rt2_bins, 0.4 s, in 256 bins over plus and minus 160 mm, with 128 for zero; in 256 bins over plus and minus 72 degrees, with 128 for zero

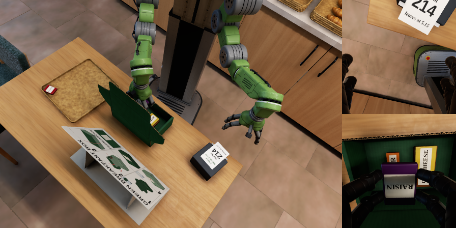R 464 -32 132, -1 -2 -100, 29 96 -2, 45, tips 18 -29 147, 18 32 146, -18 31 146, -18 -30 146. L 405 427 172, 0 0 -100, 0 -100 0, 126, tips 18 74 147, 18 -74 147, -18 -74 147, -18 74 147. Base. Camera 966 220 1084, -47 -10 -88, -41 90 12

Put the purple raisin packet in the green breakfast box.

0 134 173 104 129 128 131 193 128 128 128 128 128 128 128 128 128 128 128 128 128 128 128 128 128 128 0 128 128 128 128 128 128 128 128 128 128 128 128 128 128 128
